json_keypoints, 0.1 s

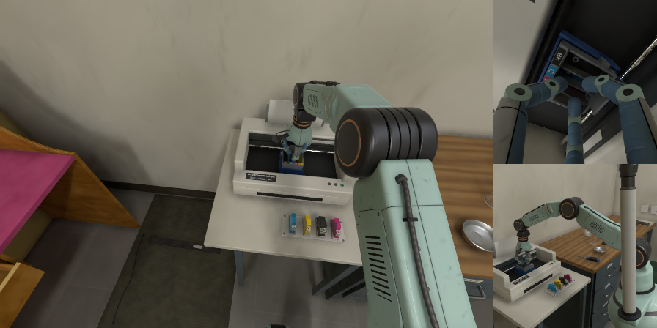R 618 114 126, 0 0 -100, 100 1 0, 22, tips 0 -19 147, 16 9 146, -17 10 146. Base. Camera 49 220 751, 62 8 -78, 13 -99 0
{"arm": {"points": [617.6, 114.6, 245.8, 596.9, 114.2, 125.7, 639.1, 114.4, 125.8], "thumb": [0.0, -19.2, 146.8], "index": [16.4, 9.5, 146.5], "middle": [-16.6, 9.5, 146.5]}, "base": [0.0, 0.0, 0.000]}

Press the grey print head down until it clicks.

{"arm": {"points": [617.6, 114.5, 236.8, 596.7, 114.2, 116.7, 639.3, 114.4, 116.8], "thumb": [0.0, -19.4, 146.9], "index": [16.4, 10.0, 147.1], "middle": [-16.5, 10.0, 147.1]}}
